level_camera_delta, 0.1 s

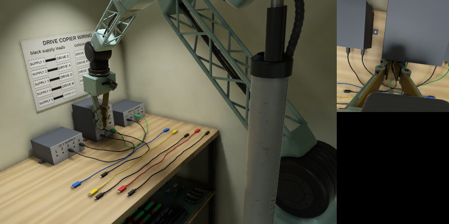R -334 516 1200, -11 99 8, 57 0 82, 15. Base. Camera 613, -2 37 93, 100 5 0

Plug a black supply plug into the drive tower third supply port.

R507487479500487500525 B500500500
